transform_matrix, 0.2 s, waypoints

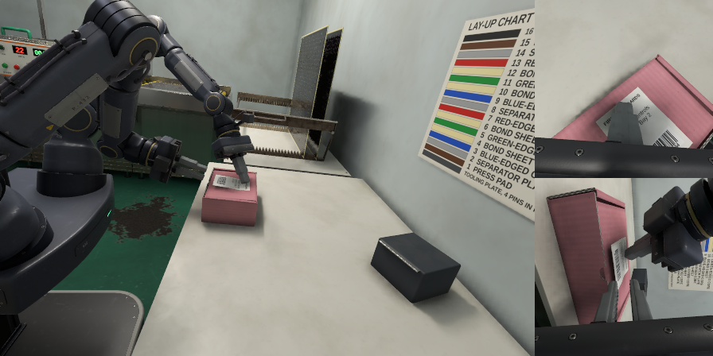R 408 78 99, 96 -9 -26, 26 -2 97, 15. L 528 86 86, 39 -49 -78, -77 -64 2, 0. Base. Camera 446 -640 392, 18 91 -37, 98 -14 14
right matrix: 0.097 0.258 0.961 0.408 0.995 -0.024 -0.094 0.078 -0.001 0.966 -0.259 0.099; gripper: 0.015
left matrix: 0.505 -0.772 0.386 0.528 -0.593 -0.636 -0.495 0.086 0.627 0.021 -0.778 0.086; gripper: 0.000
base: 0.000 0.000 0.000

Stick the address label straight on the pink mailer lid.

right matrix: 0.099 0.258 0.961 0.402 0.995 -0.025 -0.096 0.025 -0.001 0.966 -0.259 0.113; gripper: 0.040
left matrix: 0.511 -0.770 0.383 0.528 -0.595 -0.638 -0.489 0.086 0.620 0.022 -0.784 0.080
